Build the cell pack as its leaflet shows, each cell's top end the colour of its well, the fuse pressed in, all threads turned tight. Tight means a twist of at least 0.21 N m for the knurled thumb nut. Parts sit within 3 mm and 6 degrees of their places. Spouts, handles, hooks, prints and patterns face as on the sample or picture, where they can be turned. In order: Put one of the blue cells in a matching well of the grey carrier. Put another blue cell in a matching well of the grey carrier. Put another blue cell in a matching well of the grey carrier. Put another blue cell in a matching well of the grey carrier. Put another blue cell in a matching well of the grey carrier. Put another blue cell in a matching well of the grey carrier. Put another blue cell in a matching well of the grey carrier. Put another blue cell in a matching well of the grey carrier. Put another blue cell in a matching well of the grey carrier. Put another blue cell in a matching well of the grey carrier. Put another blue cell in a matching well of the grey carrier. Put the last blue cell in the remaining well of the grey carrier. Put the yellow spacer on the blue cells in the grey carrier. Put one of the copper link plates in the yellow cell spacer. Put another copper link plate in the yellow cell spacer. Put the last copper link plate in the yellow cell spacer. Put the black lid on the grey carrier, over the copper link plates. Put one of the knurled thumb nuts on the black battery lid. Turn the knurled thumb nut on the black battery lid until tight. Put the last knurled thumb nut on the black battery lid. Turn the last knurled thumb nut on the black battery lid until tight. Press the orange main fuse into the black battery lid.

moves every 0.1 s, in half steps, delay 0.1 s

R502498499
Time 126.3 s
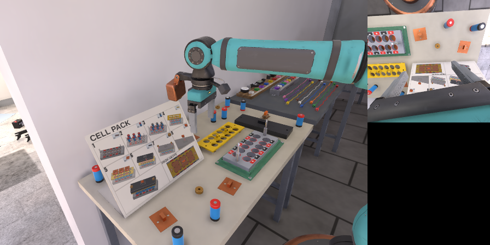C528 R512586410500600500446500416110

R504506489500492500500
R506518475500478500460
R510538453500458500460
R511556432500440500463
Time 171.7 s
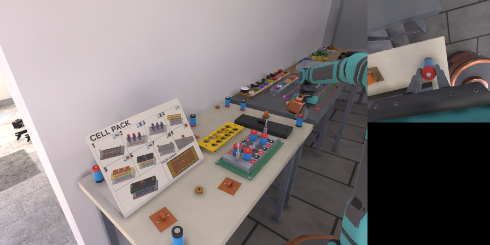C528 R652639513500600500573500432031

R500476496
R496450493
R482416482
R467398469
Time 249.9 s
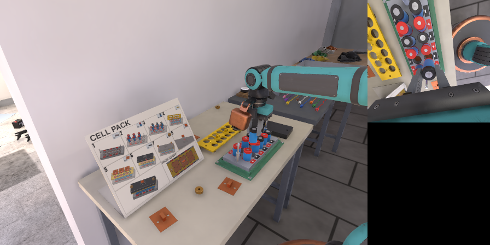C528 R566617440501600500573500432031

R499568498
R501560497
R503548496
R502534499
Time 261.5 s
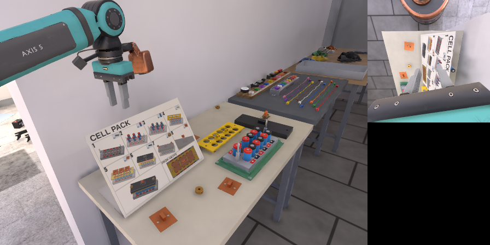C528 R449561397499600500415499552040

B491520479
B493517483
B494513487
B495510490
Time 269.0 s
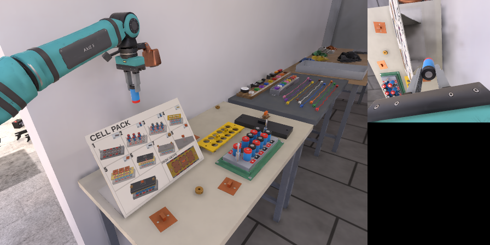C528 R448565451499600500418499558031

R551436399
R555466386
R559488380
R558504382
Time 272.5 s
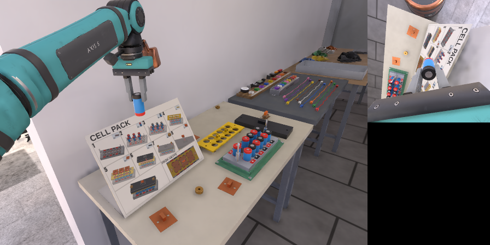C528 R461561406500600499401500516031

B537439560
B538437561
B538436563
B539435564
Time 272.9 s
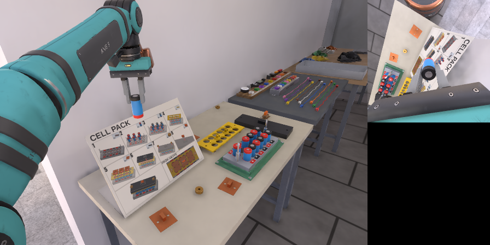C528 R460561402500600499400500501031

B540434565
B541433566
B542432568
B542431568
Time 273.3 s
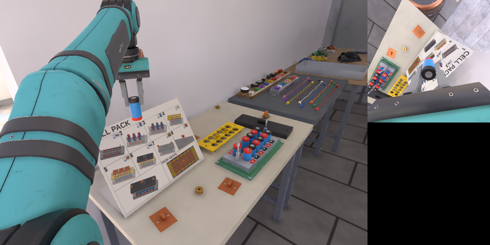C528 R460561398500600499402500481031

B543430569
B543430569
B543429570
B543429569
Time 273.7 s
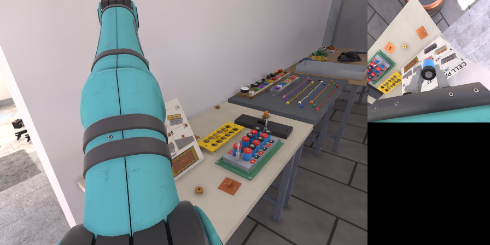C528 R460561393500600499408500462031

B543430569
B543430569
B543430569
B542430569
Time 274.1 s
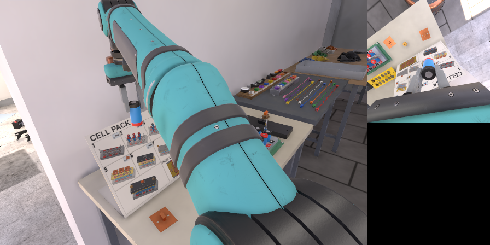C528 R462561389500600499415500447031

B542432568
B541432567
B541433566
B540434565
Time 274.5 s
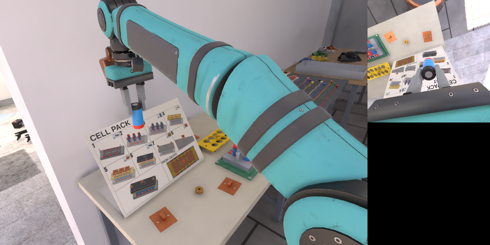C528 R464561385501600499429500430031

B540435564
B538437562
B537438561
B536440559
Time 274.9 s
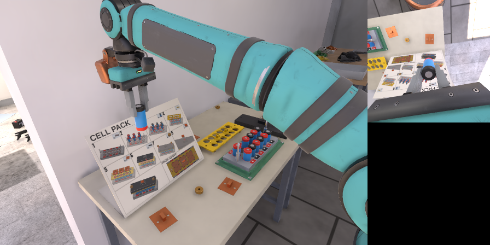C528 R467561382501600499442500418031

B535441558
B534443555
B532445553
B531448551
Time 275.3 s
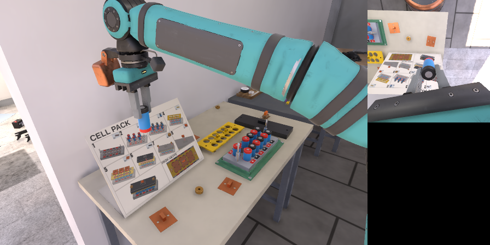C528 R470561380501600499454500411031

B530450550
B528453547
B526455544
B524457541
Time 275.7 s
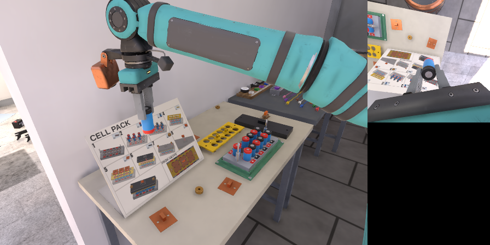C528 R472561378501600499467500406031

B523460539
B521463536
B520466533
B518468530
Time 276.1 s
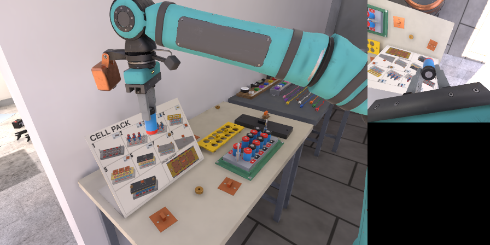C528 R474561377501600499477500403031

B516472527
B514475524
B512478521
B510481518
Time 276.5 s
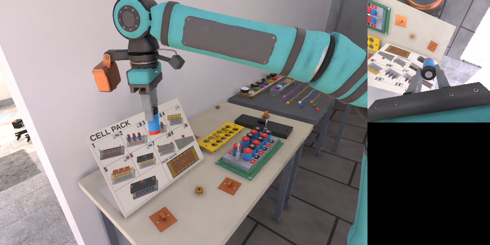C528 R476561377501600499485500401031

B508485515
B507488512
B505492509
B503495505
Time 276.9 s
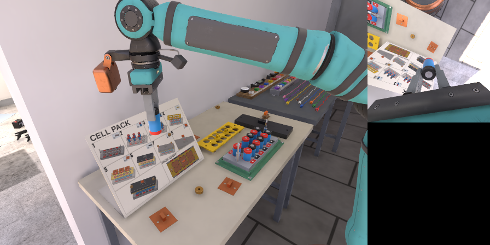C528 R477561376501600499488500401031

hold
hold
hold
R518506514500496500500
R535516530500490500500
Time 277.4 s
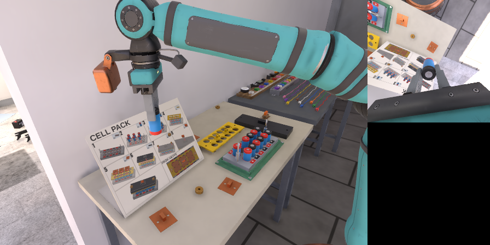C528 R477561376501600499489500401031

R561530552500482500500
R577538567500476500500
R589546577500472500500
R592548582501470502500
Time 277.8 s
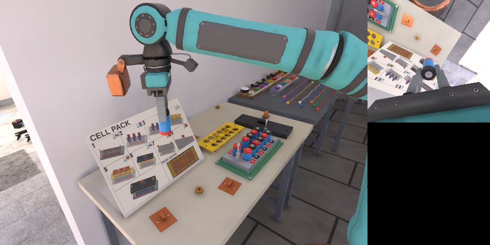C528 R487566385501600499499499400031

R592550584500470500500
R592550584500470500500
R592550582502470499500
R593550581502470499500
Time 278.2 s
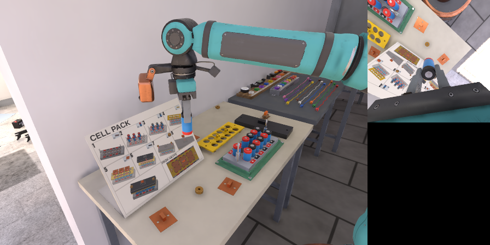C528 R502576399501600499517499402031

R593550581503470501500
R594550583500470500500
R592550584500470500500
R592548582500470500500
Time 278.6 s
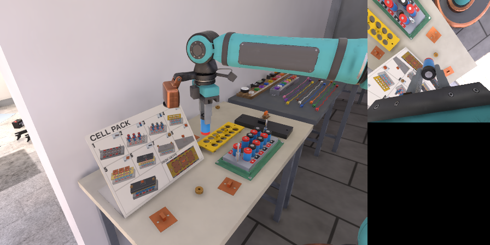C528 R518585413501600499535499406031

R592550582502470499500
R592550582502470499500
R592552582502470499500
R590552583502470499500
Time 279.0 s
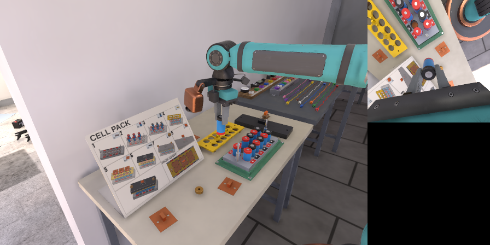C528 R533594427501600500551499414031

R589554581502470499500
R588558579502472499500
R584562575500472500500
R575564566500474500500
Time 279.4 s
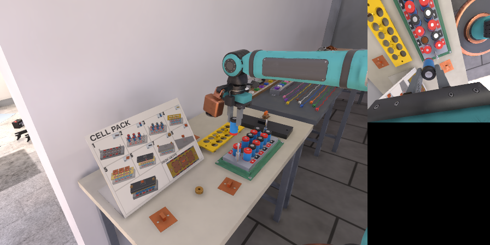C528 R548604440501600500565500424031

R552558546500480500500
R528548526502488499500
R509530509
R503514501
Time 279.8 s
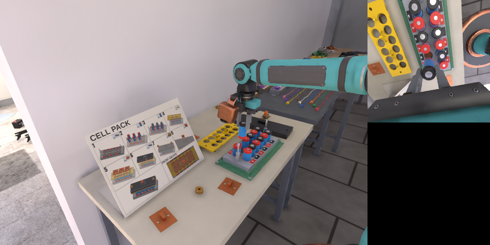C528 R557614448500600500573500432031

hold
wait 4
R499496498
hold
hold
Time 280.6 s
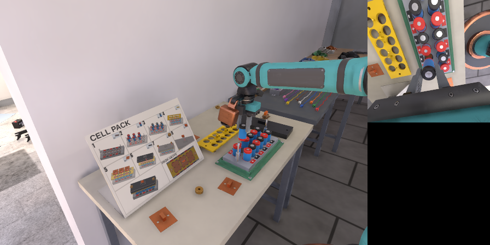C528 R557615448501600500573500432031

R498518496
R498540496
R498562496
R499566498
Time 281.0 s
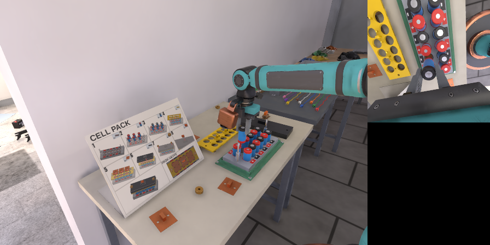C528 R556621448501600500573500432031

R501560497
R501546497
R502534499
R502530499
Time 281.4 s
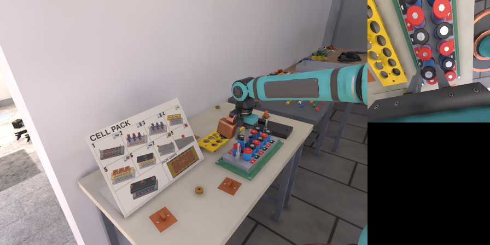C528 R556630448501600500573500432031

R502528499
R499526498
R501514497
hold
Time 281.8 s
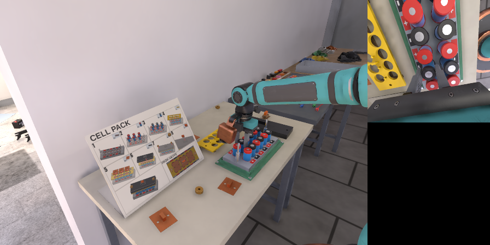C528 R556635448501600500573500432031

hold
hold
R499498498500500500510
R499498498500500500509
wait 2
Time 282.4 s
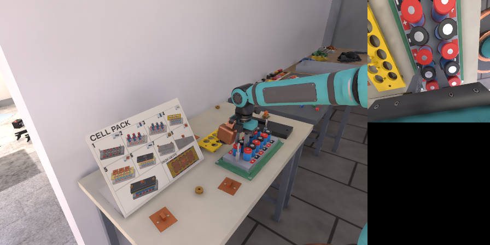C528 R556635448501600501573500432031

hold
R502498499
R502496499
R502480499
R502458499
R502434499
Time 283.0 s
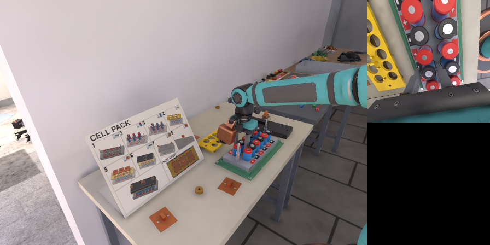C528 R556634448501600501573500432040

R499418503
R489416528
R476426561500500500540
R464450594500500500540
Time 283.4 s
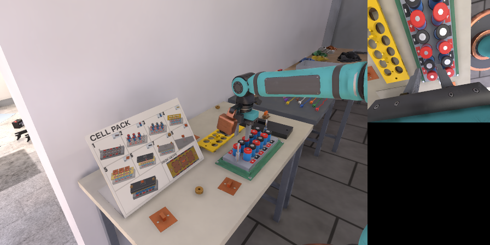C528 R556623449501600501573500432040

R457472612499500498540
R454492619500500500540
R455508620500500500529
R457530612
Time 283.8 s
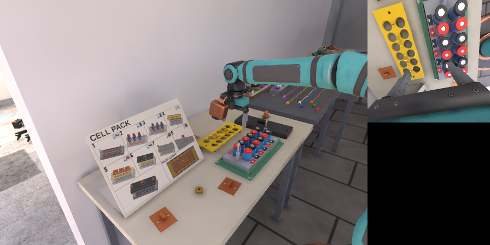C528 R548616469501600500573499432110

R461554602
R470580579
R478592555
R490584529
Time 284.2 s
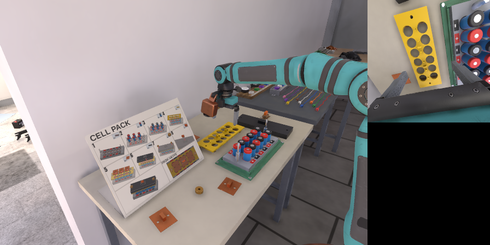C528 R542624484501600500573499432110

R495564512
R499534503
hold
hold
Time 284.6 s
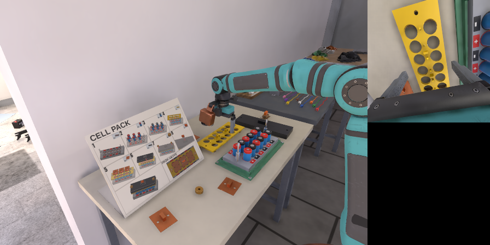C528 R541637489501600500573499432110

R501498497
hold
R501502497
R501516497
R501532497
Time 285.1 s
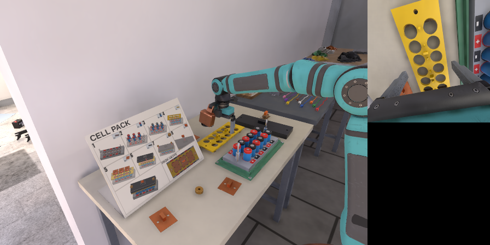C528 R541638488501600500573500432110

R501544497
R501546497
R501538497
R501526497
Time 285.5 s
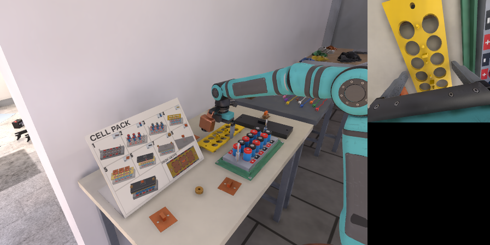C528 R541646488501600500573499432110

hold
hold
R502498499
R502498499500500500460
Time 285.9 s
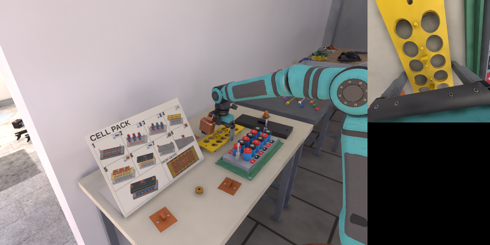C528 R541648488501600500573500432110

R502498499500500500460
R499498498500500500460
R499498498500500500490
R499498498500500500490
R501498497500500500490
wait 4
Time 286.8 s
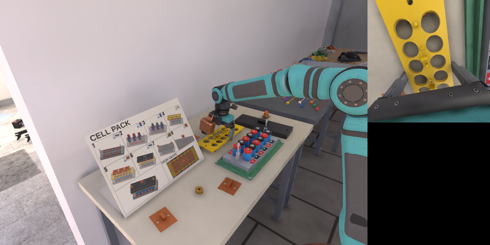C528 R541648488501600500573500432104

R500476500
R502452499
R505418496
R508394489
R515380481
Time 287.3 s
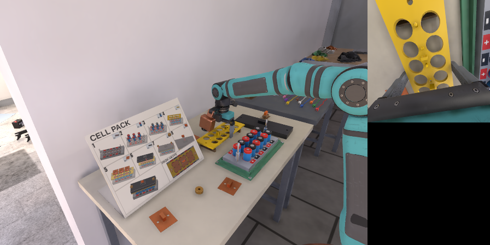C528 R541640488501600500573499432104

R523378471
R539386456
R551402441
R566426425
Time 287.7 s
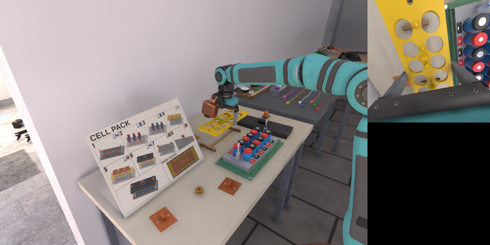C528 R546620483501600500573500432104

R576452414
R581476407
R583492406
R579508407
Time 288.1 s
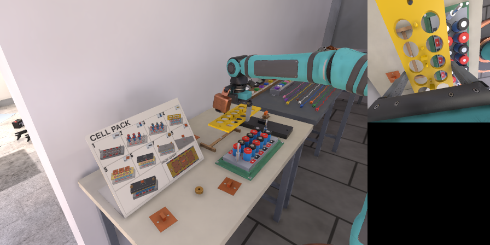C528 R556612471501600500573500432104

R574518415
R554526438
R534528461
R516520483
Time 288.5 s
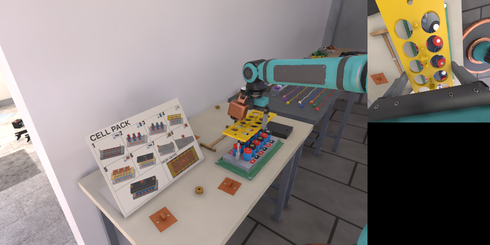C528 R570616455500600501573500432104

R505510493
hold
hold
hold
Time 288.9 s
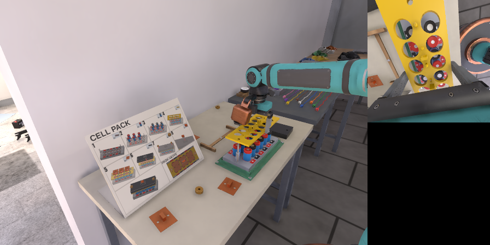C528 R571618454501600500573499432104

R502510499
R502522499
R502532499
R501530497
R501524497
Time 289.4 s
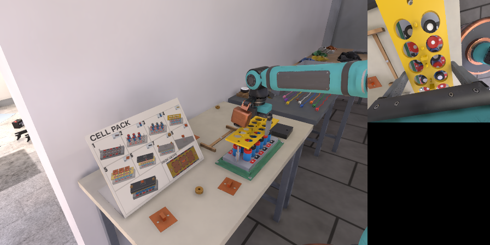C528 R571622454501600500573499432104

R501518497
R502510499
hold
hold
